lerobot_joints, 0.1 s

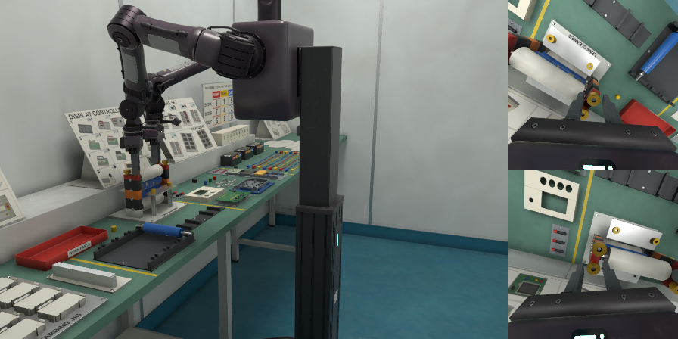R joints 95 18 -117 75 -67 11 128, 555 -109 181, 0 0 -100, -34 94 0, 34. L joints 108 8 -135 86 -49 20 -162, 517 68 180, 0 0 -100, -50 87 0, 34. Torso joints 852. Base. Camera -420 1302 525, 37 -90 -22, -93 -38 -1
{"right_j1.pos": 95.5, "right_j2.pos": 18.1, "right_j3.pos": -116.8, "right_j4.pos": 74.5, "right_j5.pos": -66.7, "right_j6.pos": 11.3, "right_j7.pos": 127.8, "right_grip.pos": 31, "left_j1.pos": 107.7, "left_j2.pos": 8.5, "left_j3.pos": -134.7, "left_j4.pos": 85.7, "left_j5.pos": -49.2, "left_j6.pos": 20.2, "left_j7.pos": -162.5, "left_grip.pos": 31, "t1.pos": 851.8, "forward.pos": 0.0, "left.pos": 0.0, "turn_left.pos": 0.0}

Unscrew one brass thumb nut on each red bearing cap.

{"right_j1.pos": 95.5, "right_j2.pos": 17.8, "right_j3.pos": -116.8, "right_j4.pos": 74.3, "right_j5.pos": -66.9, "right_j6.pos": 11.5, "right_j7.pos": 127.8, "right_grip.pos": 11, "left_j1.pos": 107.8, "left_j2.pos": 8.5, "left_j3.pos": -134.7, "left_j4.pos": 85.8, "left_j5.pos": -49.2, "left_j6.pos": 20.2, "left_j7.pos": -162.5, "left_grip.pos": 11, "t1.pos": 851.8, "forward.pos": 0.2, "left.pos": -0.1, "turn_left.pos": 0.0}
